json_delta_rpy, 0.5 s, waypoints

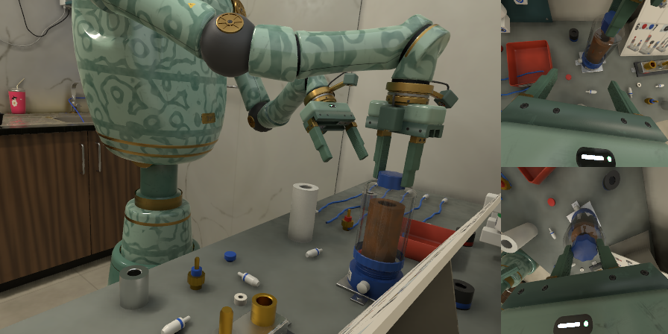R 577 -101 1012, -1 -1 -100, 85 -52 0, 44. L 474 13 1015, 57 -37 -74, -55 -84 0, 95. Base. Camera 596 -728 1144, -40 89 -23, 90 43 8

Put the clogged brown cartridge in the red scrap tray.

{"right": {"position": {"x": -0.4, "y": -3.8, "z": 116.6}, "rotation": {"roll": 0.1, "pitch": 0.0, "yaw": -0.1}, "grip": 0.31}, "left": {"position": {"x": 5.4, "y": -7.5, "z": -2.4}}}
